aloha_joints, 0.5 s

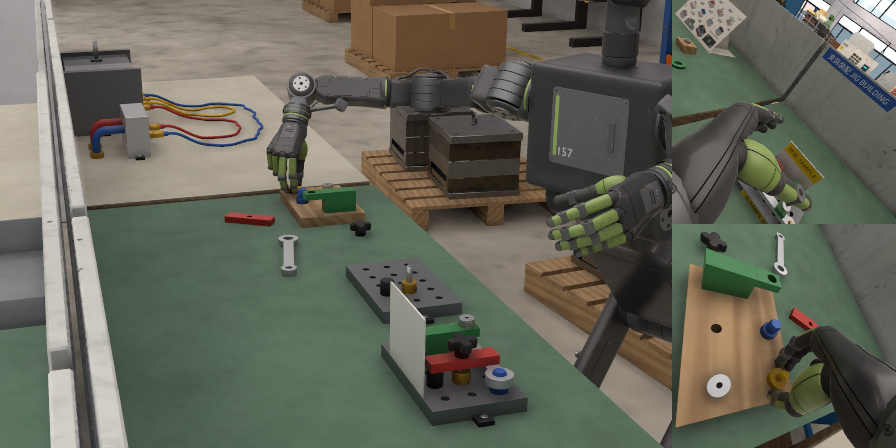R joints 126 111 -116 66 111 -82 -75, 248 -670 40, -1 0 -100, 86 50 -1, 31, tips 15 23 124, 24 68 125, 6 70 125, -10 40 66, -22 39 60. L joints 24 39 9 126 50 -70 84, 516 257 266, 53 -78 -32, -83 -56 -1, 96, tips 15 12 123, 21 -106 124, 4 -106 125, -13 -107 122, -28 -104 102. Torso joints 386. Base. Camera 1610 1066 710, -61 -72 -33, -76 65 -1
[0.422, 0.685, 0.165, 2.191, 0.878, -1.220, 1.468, 1.00, 0.015, 0.012, 0.123, 0.021, -0.106, 0.124, 0.004, -0.106, 0.125, -0.013, -0.107, 0.122, -0.028, -0.104, 0.102, 2.193, 1.937, -2.018, 1.145, 1.933, -1.438, -1.302, 0.32, 0.015, 0.023, 0.124, 0.024, 0.068, 0.125, 0.006, 0.070, 0.125, -0.010, 0.040, 0.066, -0.022, 0.039, 0.060, 0.386, 0.000, 0.000, 0.000]

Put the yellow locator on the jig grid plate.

[0.422, 0.685, 0.165, 2.191, 0.877, -1.220, 1.468, 1.00, 0.015, 0.012, 0.123, 0.021, -0.106, 0.124, 0.004, -0.106, 0.125, -0.013, -0.107, 0.122, -0.028, -0.104, 0.102, 2.196, 1.937, -2.034, 1.139, 1.939, -1.428, -1.310, 0.24, 0.015, 0.025, 0.124, 0.023, 0.065, 0.126, 0.006, 0.061, 0.126, -0.010, 0.040, 0.066, -0.021, 0.039, 0.060, 0.386, 0.000, 0.000, 0.000]
